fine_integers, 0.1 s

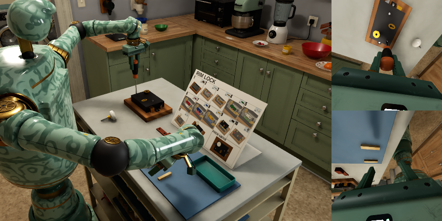R 460 -141 99, -47 34 -82, -58 -82 -1, 70. L 376 479 236, 0 -1 -100, -76 -65 1, 28. Base. Camera 421 -904 797, 7 85 -52, 100 -8 0
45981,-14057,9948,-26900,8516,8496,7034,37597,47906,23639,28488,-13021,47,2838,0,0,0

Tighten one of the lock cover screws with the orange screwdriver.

46022,-14038,9933,-26903,8519,8506,7034,37640,47924,23300,24227,-19843,1,0,-2,2,1
